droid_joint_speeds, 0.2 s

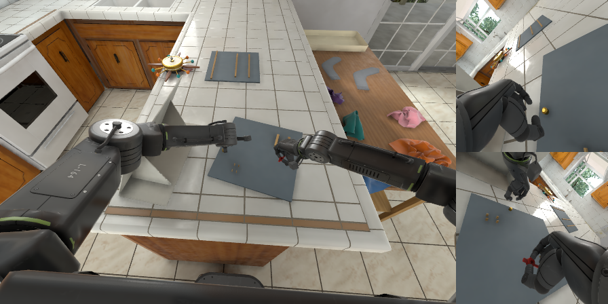R joints 62 50 -89 98 50 -38 30, 536 -166 93, 0 0 -100, 84 54 0, 4, tips 15 26 90, 16 49 91, 5 37 55, -8 34 50, -17 32 45. L joints 70 13 -104 68 37 -64 96, 611 53 60, 0 0 -100, -95 -31 0, 14, tips 14 -21 90, 14 -58 92, 5 -37 62, -8 -33 55, -18 -33 50. Torso joints 933. Base. Head 4 53. Camera 129 3 674, 59 4 -80, 6 -100 0

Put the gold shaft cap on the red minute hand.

[0.00, 0.00, 0.00, 0.00, 0.00, 0.00, 0.00, 1.00, 0.000, 0.000, 0.000, 0.000, 0.000, 0.000, 0.000, 0.000, 0.000, 0.000, 0.000, 0.000, 0.000, 0.000, 0.000, -0.08, -0.10, -0.01, -0.27, -0.01, 0.15, -0.06, 0.83, 0.000, 0.000, 0.000, 0.000, 0.000, 0.000, 0.000, 0.000, 0.000, 0.000, 0.000, 0.000, 0.000, 0.000, 0.000, 0.000, 0.000, 0.000, 0.00, 0.00, 0.00]
